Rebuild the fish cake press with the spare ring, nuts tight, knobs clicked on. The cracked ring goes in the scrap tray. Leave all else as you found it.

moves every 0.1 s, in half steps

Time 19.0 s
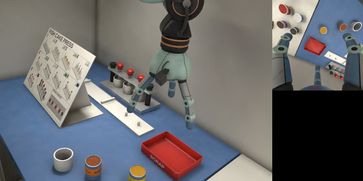C528 R529575380501600500434501575142t500418647i571541647m429541647e443494376

hold
B500502500
B501507500
B503513500
B505520500
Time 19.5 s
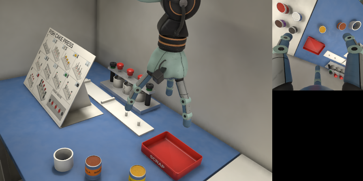C528 R527576383501600500434501575142t500418647i571541647m429541647e442494378

B506525500
B507529500
B507532500
B507533500
B507533500
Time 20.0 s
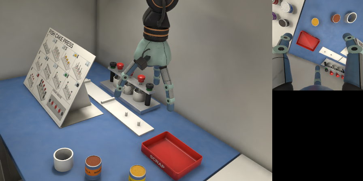C528 R519575397501600500434501575142t500418647i571541647m429541647e434494393

B507533501
B507530501
B506525500
B505520500
B503515500
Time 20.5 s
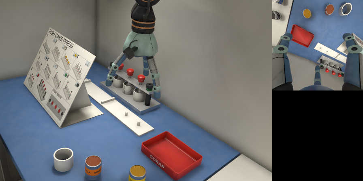C528 R511575412501600500434501575142t500418647i571541647m429541647e426494407

B501508500
hold
hold
hold
hold
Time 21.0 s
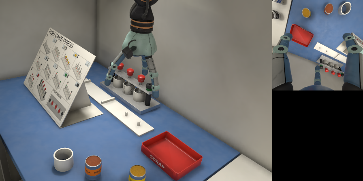C528 R511576413501600500434501575142t500418647i571541647m429541647e425494408

hold
hold
hold
R503506525500506500500t500503500i497498500m503498500
R503514555500512500500t500512500i490494500m510494500
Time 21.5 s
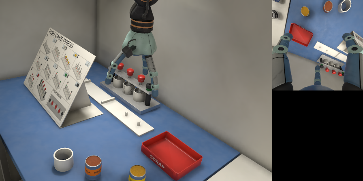C528 R511576417501600500437501577142t500420647i569540647m431540647e426494409

R506522585500516500500i490494500m510494500
R509528605500520500500t500510500i491495500m509495500
R509532616500522500500t500507499i491495499m509495499
R509532616502522501500t500506500i491495500m509495500
R508532618502524501500t500505500i491495500m509495500
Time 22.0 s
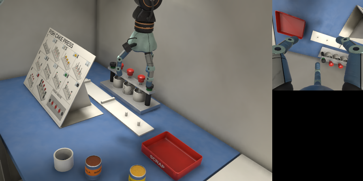C528 R513584446500600500453500588110t500435647i554531647m446531647e432500420

R508530618500524500500t500506500i490494500m510494500
R511530617500524500500t500507500i490494500m510494500
R510530614503522499500t500508500i490494500m510494500
R509532616503522499500t500508500i490494500m510494500
R509532616502524501500t500508500i496498500m504498500
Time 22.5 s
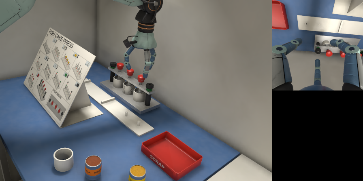C528 R516593479500600499474500597081t500446647i540523647m460523647e440515436

R510538614502522501500t500508500i496498500m504498500
R510544601501520498500t500508500i496498500m503498500
R507548572501514498500t500502500i495497499m505497499
R504544538503508499500t500513498i481489495m519489495
R502528516t500505500i499500500m501500500
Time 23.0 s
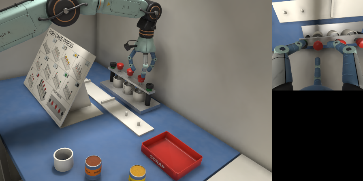C528 R518604499500600500488500599056t500458646i529516645m471516645e446536449

Rt500505500
R501500498500500500500
R501498498
hold
Ri501500500
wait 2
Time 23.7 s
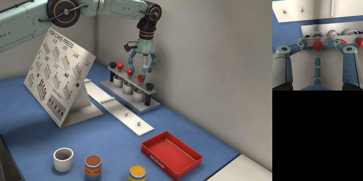C528 R518605499500600500488500599066t500459646i535520647m465521647e446537450

R499518502t500512500i490494500m510494500
R500536504
R500534504t500512500i489494500m510494500
R499520502t500512500i489494500m511494500
R500510500t500511500i489494500m511494500
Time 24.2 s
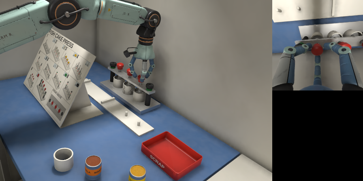C528 R518611500500600500488500599035t500475647i522513647m477513647e447539450

Rt500503499i496497498m505497498
Rt500510495i486492493m514492493
Rt500520489i475486484m525485484
Rt500526485i469483478m531482478
R500496500t500524486i470483479m530482479
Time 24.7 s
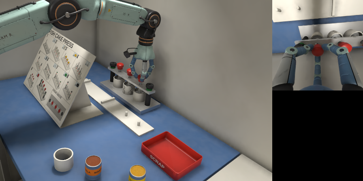C528 R518611500500600500488500599027t500479645i519510645m481512646e447539450

R500484500t500524487
R500470500
R500464500t500521489i473485482m527483482
R499464497t500517492i478488487m522486486
R500462500t500519490i475486484m525484483
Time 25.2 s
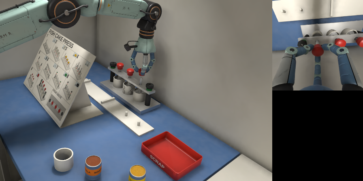C528 R518603500500600500488500599027t500479645i519511645m481512646e446538450

R500468500t500522488i472484481m528483480
R500482500t500523487i471484480m530482479
hold
hold
hold
hold
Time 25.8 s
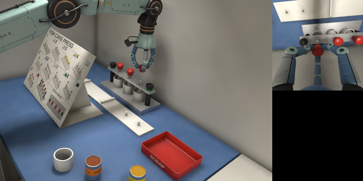C528 R518600500500600500488500599027t500479645i519511645m481512645e446538450

R510506480t500519491i475486485m524484485
R524512458t500515493i479489488m520486488
R538514433t500513494i482490490m518488490
R547520418t500512495i484492492m516489491
R550530408t500511496i486493493m514491493
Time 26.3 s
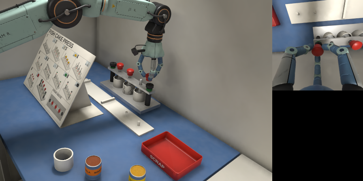C528 R527604484500600500488500599028t500478645i519510645m480511646e450536443

R547540411t500510496i487493494m513491493
R539562425t500510496i488494494m513492494
R531584446t500510496i489494495m512493494
R519598469
R508604486
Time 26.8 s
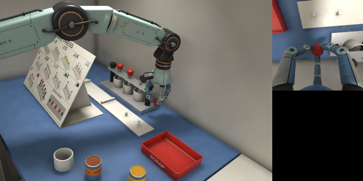C528 R535625468499600500488500599029t500478646i519511645m480511646e457543436

R502590496t500509496i490495495
R500572500
R497548501m511493495
R497530501
R500512500
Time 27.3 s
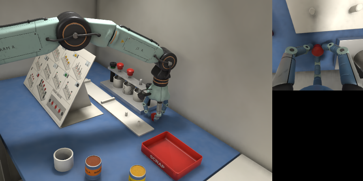C528 R535640468500600500488500599029t500478645i519511645m480511646e459550436

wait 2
Rt500506498i492496497m508495497
R500500500t500502499i497498499m503498499
Rt500499500i501500500m499500500
Rt500497500i503502500m497501500
R500496500t500495500i504503500m496502500
R500486500t500485500i513508500m487508500
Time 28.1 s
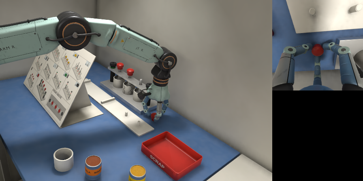C528 R535639468500600500488500599037t500474646i523513646m477513646e459550436

R500466500t500487501i511507501m489507501
R500444500
R499418502
R498400506
R487394521
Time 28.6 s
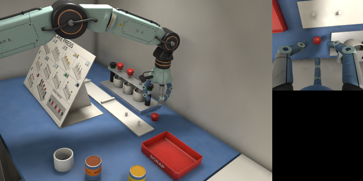C528 R535619469500600500488500599060t500462647i532519646m467519647e456541436

R476404538i501500500
R461426560
R449450578
R443470587
R441478592
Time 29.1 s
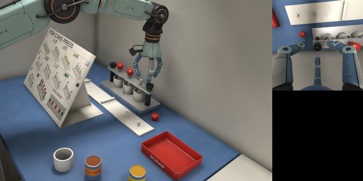C528 R522603488500600500488500599061t500462647i533519646m467519647e448533443

R439484592
R440486590
R442492589
R447502582
R465518555
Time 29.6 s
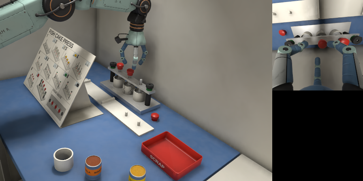C528 R508601510500600500488500599061t500462647i533519646m467519647e441534455

R482528529
R494520510
hold
R500500500
hold
hold
